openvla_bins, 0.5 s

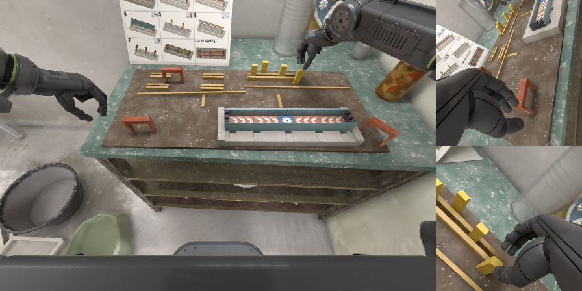R 283 -273 604, 0 56 83, -8 -82 56, 23, tips 13 21 104, 20 57 105, 5 57 106, -8 34 55, -18 33 50. L -280 -72 410, 0 56 83, -71 58 -39, 15, tips 12 -25 105, 20 -53 106, 5 -53 105, -9 -34 55, -18 -33 50. Base. Head 0 56. Camera 1183, 0 -56 -83

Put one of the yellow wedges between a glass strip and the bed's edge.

129 132 134 129 128 129 72 128 128 128 128 128 128 128 128 128 128 128 128 128 128 128 128 128 128 128 128 128 48 128 128 128 128 128 128 128 128 128 128 128 128 128 128 128 128 128 128 128 128
